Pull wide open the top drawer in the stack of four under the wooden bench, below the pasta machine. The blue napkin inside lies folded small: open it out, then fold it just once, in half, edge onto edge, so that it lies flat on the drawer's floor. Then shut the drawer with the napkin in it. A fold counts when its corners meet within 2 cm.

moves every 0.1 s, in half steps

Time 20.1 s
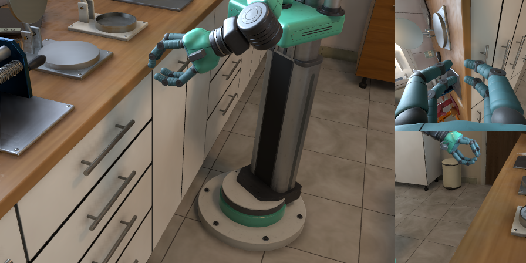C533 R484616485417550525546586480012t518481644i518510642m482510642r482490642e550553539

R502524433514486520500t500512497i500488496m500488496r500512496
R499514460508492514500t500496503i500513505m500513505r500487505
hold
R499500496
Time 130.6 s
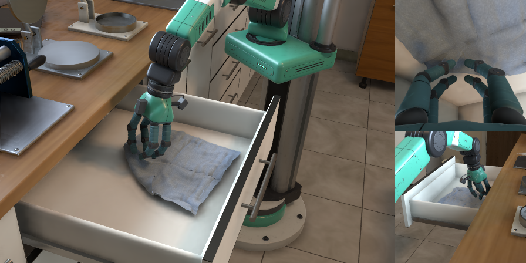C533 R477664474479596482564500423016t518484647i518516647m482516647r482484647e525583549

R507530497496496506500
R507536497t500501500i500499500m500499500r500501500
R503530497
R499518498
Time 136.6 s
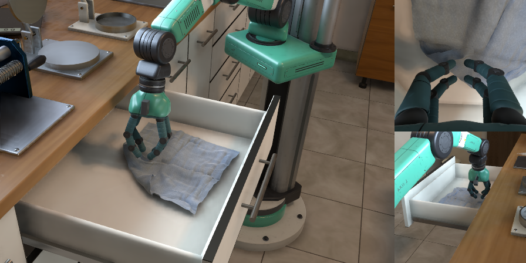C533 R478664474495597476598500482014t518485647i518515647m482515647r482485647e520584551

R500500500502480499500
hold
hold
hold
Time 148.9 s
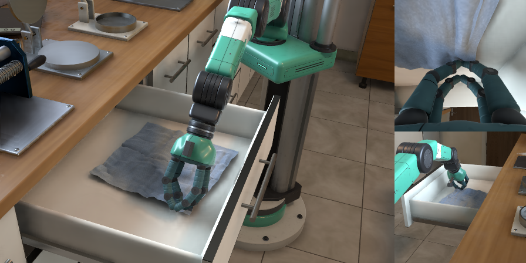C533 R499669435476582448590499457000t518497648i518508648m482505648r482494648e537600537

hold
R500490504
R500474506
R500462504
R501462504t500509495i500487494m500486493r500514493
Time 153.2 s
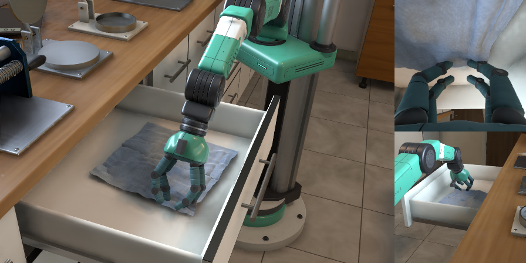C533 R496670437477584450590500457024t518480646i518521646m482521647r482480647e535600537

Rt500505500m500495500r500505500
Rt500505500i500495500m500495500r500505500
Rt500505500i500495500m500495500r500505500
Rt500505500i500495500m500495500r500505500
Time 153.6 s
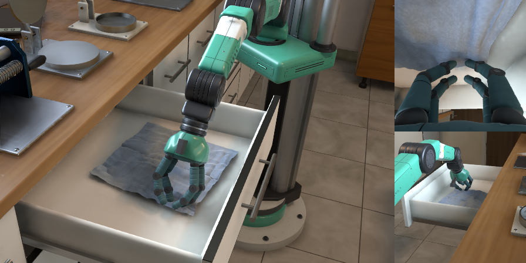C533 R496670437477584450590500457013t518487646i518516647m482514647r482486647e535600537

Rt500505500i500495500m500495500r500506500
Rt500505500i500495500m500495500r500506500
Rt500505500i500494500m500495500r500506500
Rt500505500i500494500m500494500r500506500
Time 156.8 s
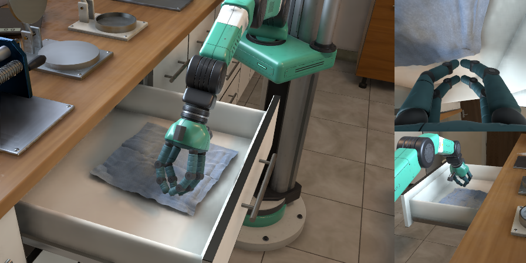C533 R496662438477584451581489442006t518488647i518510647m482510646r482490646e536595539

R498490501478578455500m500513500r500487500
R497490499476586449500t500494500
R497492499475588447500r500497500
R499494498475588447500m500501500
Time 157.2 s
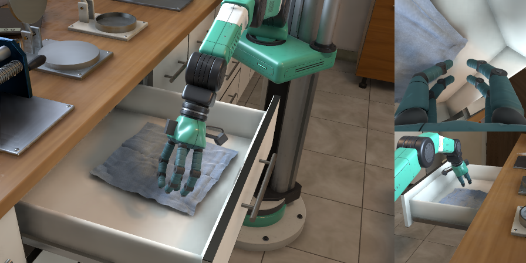C533 R495660438477584451529458414025t518479647i518520647m482521646r482480647e536594539

R501496497475590447500t500501500i500500499m500499500
R503498497475590447500i500499500m500499500
R505500496475590447500
R505500496475590447500
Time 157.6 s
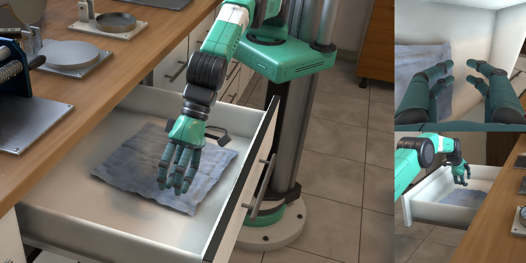C533 R496660438477584451461446426024t518480647i518520647m482520646r482480647e536595539

R506504493475590447500
R504506494473590448500
R505508496473588448500
R504508499473590446500
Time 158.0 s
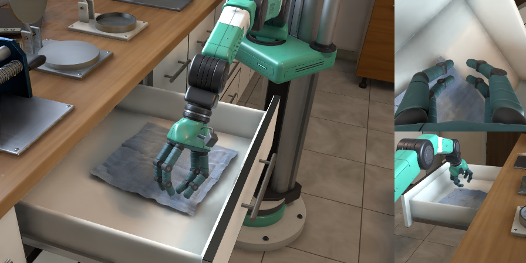C533 R497661437477584451412460474023t518480647i518520647m482520646r482480647e536596538

R504510499473588448500
R502512499474586450500
R502510499476576456500
R502508499482560464500
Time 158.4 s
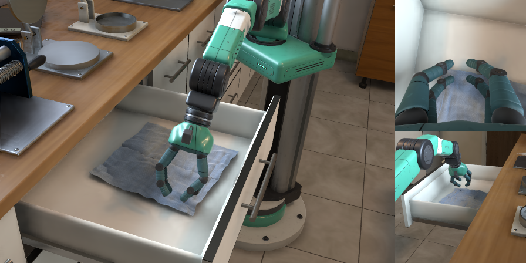C533 R497663436476583450405491530023t518480647i518520647m482520646r482480647e537596538

R502504499486542475500
R500504500493522488500
hold
hold
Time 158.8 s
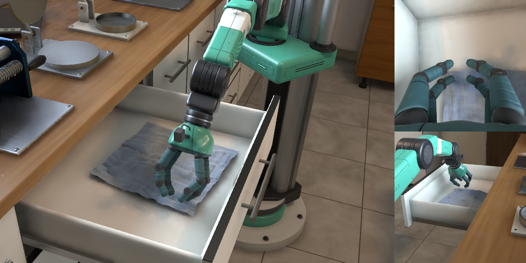C533 R497664436476583449410500543023t518480647i518520647m482520646r482480647e537596538

hold
R499516496498500501500
R497530493
R495536493498500501500
R497528497
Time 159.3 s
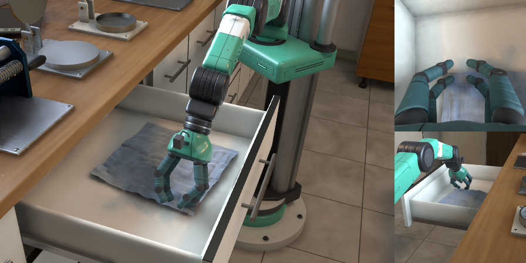C533 R497668435476582449410500543023t518480647i518520647m482520646r482480647e537599537

R500516500
hold
hold
R500504500t500505500i500494500m500495500r500504500
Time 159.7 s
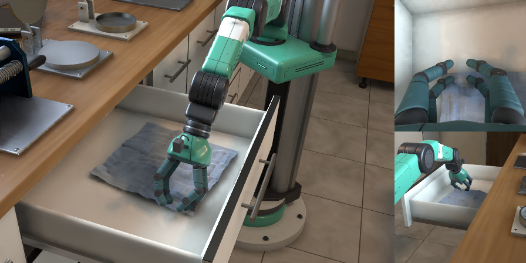C533 R497669435475582448410500543023t518480647i518520647m482520646r482480646e536600537

hold
Rt500505500i500494500r500505500
Rt500505500i500494500m500495500r500505500
Rt500505500i500494500m500495500r500505500
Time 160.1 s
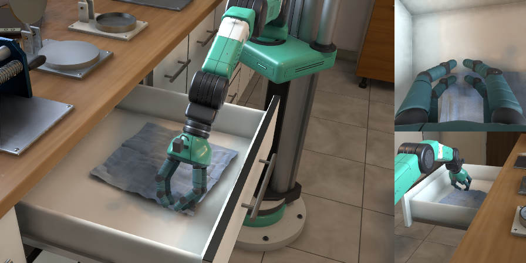C533 R497669435475582448410500543009t518487647i518512647m482515647r482485647e536600537

Rt500505500i500494500m500495500r500505500
Rt500505500i500494499m500495500r500505500
Rt500505500i500494499m500495500r500505500
Rt500505500i500494500m500495500r500505500
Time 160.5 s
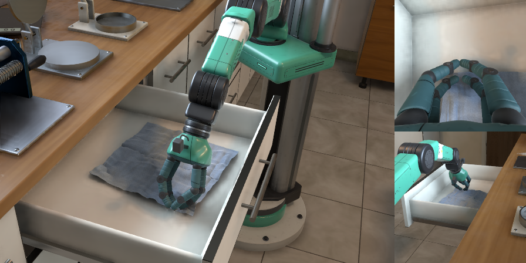C533 R497669435475582448410500543000t518493647i518506647m482510647r482490647e536600537

Rt500505500i500495500m500495500r500505500
Rt500506499i500494499m500495500r500505500
Rt500507499m500495500r500505500
Rm500494500r500506500
Rm500493499r500507499
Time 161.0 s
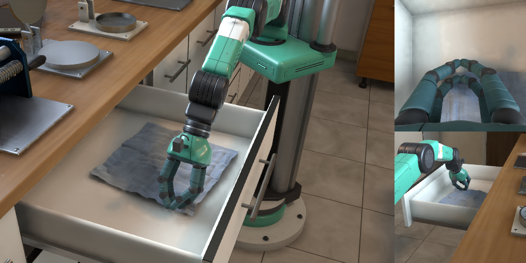C533 R497669435475582448410500543000t518495648i518507649m482507648r482494647e536600537

Rt500507497i500491496m500494497r500506497
Rt500511495i500485493m500488494r500512494
R500502500t500512494i500483492m500486493r500513493
R501486502r500513494
R501472504
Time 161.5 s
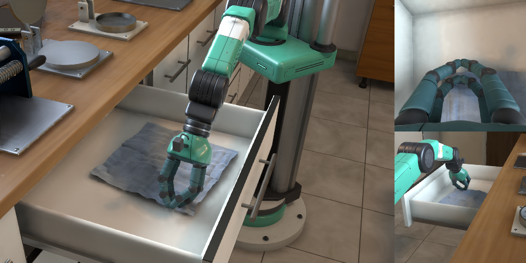C533 R497668436475582449410500543000t518496648i518507649m482506647r482495647e536599537

R501460504
R501466504
R501480502
hold
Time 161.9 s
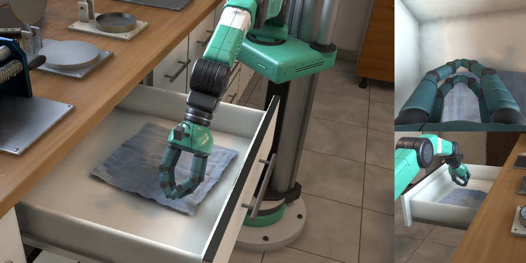C533 R497662436475582448410500543000t518496648i518507649m482506647r482495647e537595538

Rt500500499i500497498m500498499r500501499
Rt500499498i500498498m500499499r500500499
hold
Rt500502498i500496498m500496498r500504498
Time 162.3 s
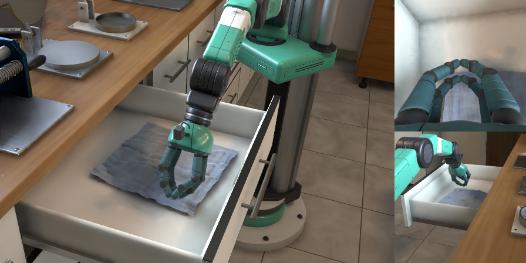C533 R497662436475582448410500543000t518494647i518507648m482507647r482493647e537595538

Rt500505498i500493497m500493497r500507497
R505498509504500499500t500504498i500494497m500494497r500506497
R512490525510500494500t500496500i500502499m500502499r500498499
R522480545518500491500t500487500i500512500m500512500r500488500
R530474568527500487500t500485500i500515500m500515500r500485500
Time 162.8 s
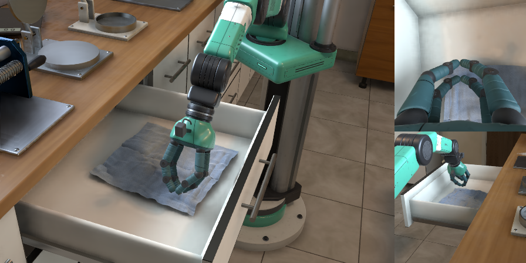C533 R499661441478586453410500543003t518490647i518509647m482509646r482491646e537591540

R541476583531500486500
R544482592527500487500
R545492594522500489500
R546502596518500491500t500501500
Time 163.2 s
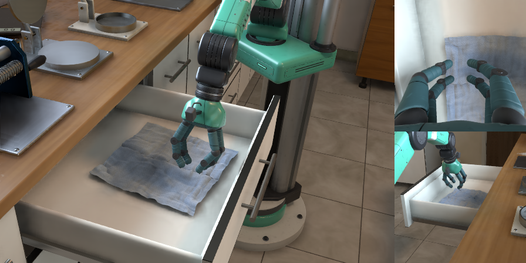C533 R507658458485594469410500543027t518478647i518521647m482521647r482479647e540576546

R547508593514500492500t500501500
R546510596511500496500
R544510592511500496500i500499500
R543510588511500496500
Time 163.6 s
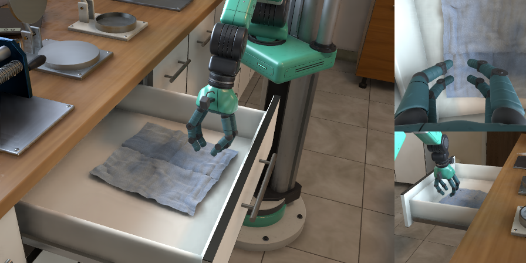C533 R516659476489596476410500543026t518479647i518521647m482521647r482479647e544562554

R538510575509500495500
R529508559507500497500
R517504538
R509504518
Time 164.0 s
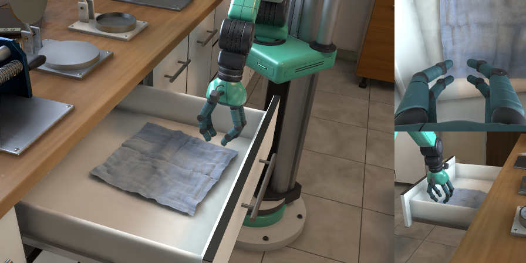C533 R522661489491598481410500543025t518479647i518521647m482521647r482478647e547556559

R502500506
hold
hold
R506518498501500497500
R513536495
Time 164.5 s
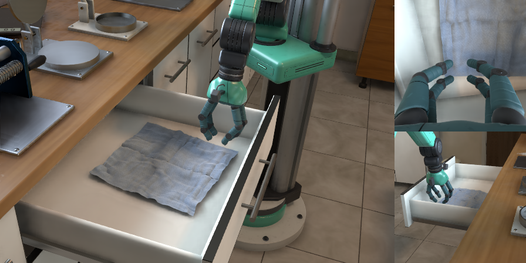C533 R523662489491598481410500543025t518479647i518521647m482521647r482478647e547556559

R515546494502500499500
R513542495502500499500
R507534497
R504524499
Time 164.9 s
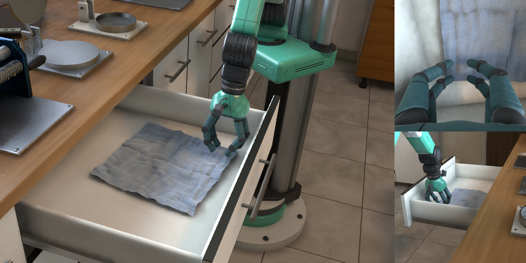C533 R525670489492598483410500543025t518479647i518521647m482521647r482478647e547560555

R500512500
hold
R500504500r500501500
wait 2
Rt500505500i500494500m500496500r500505500
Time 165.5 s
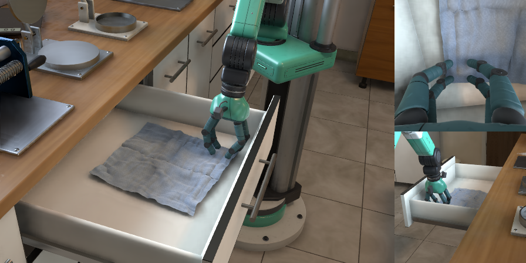C533 R525671489492598483410500543025t518479647i518521647m482521646r482479646e547561555

hold
Rt500505500i500494500m500496500
Rt500505500i500494499m500496500r500505500
Rt500505500i500494499m500496500
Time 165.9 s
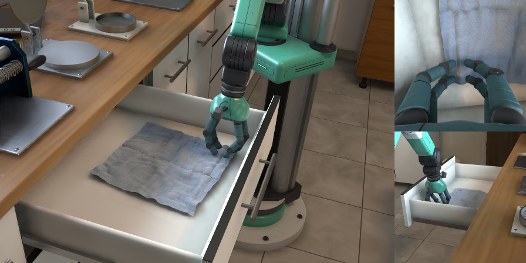C533 R525671488492598483410500543012t518485647i518514647m482518646r482483646e547561555

Rt500505500i500494500m500496500r500505500
Rt500505500i500495500m500496500r500505500
Rt500505500i500496500m500496500
Rt500505500i500495500m500496500r500505500
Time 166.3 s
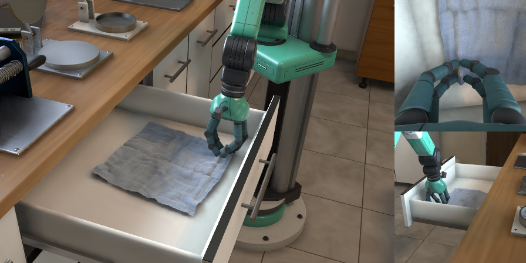C533 R525671488492598483410500543000t518492647i518508647m482513646r482487646e547561555

Rt500505500i500495500m500496500r500505500
Rt500505500i500495500m500496501
Rt500506499i500493499m500496500r500505500
Rm500496500r500504500
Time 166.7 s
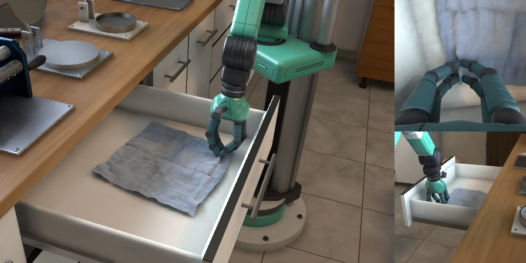C533 R525671489492598483410500543000t518495648i518507648m482509646r482492646e547561555

Rm500495500r500505500
Rr500505500
R500502500m500494500r500506500
R499490498t500504498m500497499r500503499
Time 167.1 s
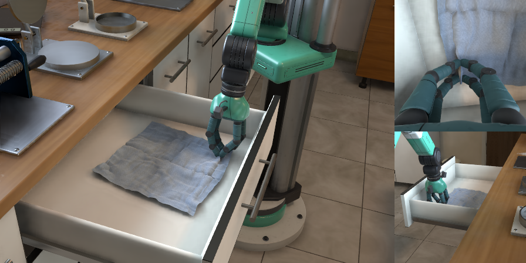C533 R525671489492598483410500543000t518495648i518507649m482509648r482493648e547560555

R499476496t500508497i500488495m500492496r500508496
R498464494t500511495i500483492m500487493r500513493
R499464496t500509496i500486494m500490495r500510495
R499476496t500507497i500489495m500492497r500508497
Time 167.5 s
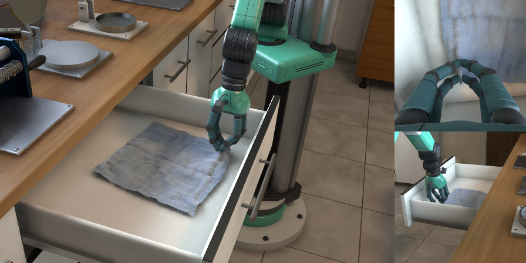C533 R525666488492598483410500543000t518495648i518506649m482509647r482493647e547558557

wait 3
Rt500508497i500488495
Rt500509496i500487494m500490496r500509496
Ri500486494m500489496r500510496
Rt500508496i500488494m500491496r500509496
R496486495t500507497i500489496m500492497r500508497
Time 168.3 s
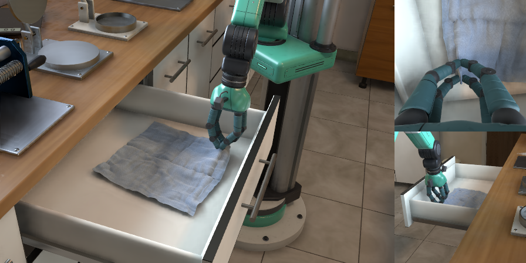C533 R525664488492598483410500543000t518495648i518506649m482509648r482493648e547558557

R492466486
R484444470t500508497i500488495m500491496r500509496
R478432455t500509496i500486494m500490496r500510496
R471432441i500485493m500489495r500511495
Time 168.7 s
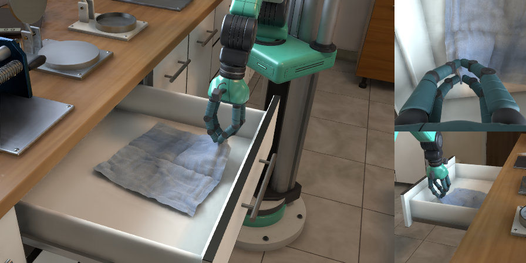C533 R522655482492598482410500543000t518495648i518507649m482509648r482493648e547558557

R466438429498500501500t500510496i500484493m500488495r500512495
R461452421496500501500t500511495i500483492m500487494r500513494
R458466413494500502500
R455482412489500504500
